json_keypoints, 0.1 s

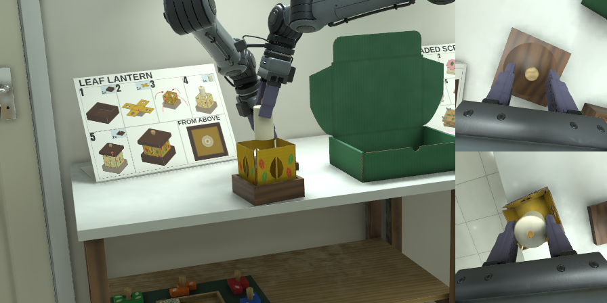R 29 46 203, -6 30 -95, 98 19 0, 43. L 277 35 91, 16 -28 -95, -87 -50 0, 48. Base. Camera -1527 85 481, 97 3 -23, 2 -100 -6
{"right": {"points": [36.6, 9.4, 316.8, -1.7, 39.7, 202.7, 60.5, 51.8, 202.7]}, "left": {"points": [257.7, 69.1, 205.0, 247.5, 18.2, 91.5, 306.4, 52.2, 91.4]}, "base": [0.0, 0.0, 0.000]}

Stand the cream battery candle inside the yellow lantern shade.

{"right": {"points": [36.9, 9.0, 309.8, 3.5, 40.2, 195.7, 55.9, 50.5, 195.7]}, "left": {"points": [257.6, 69.0, 203.5, 247.5, 18.2, 90.0, 306.3, 52.2, 89.9]}}
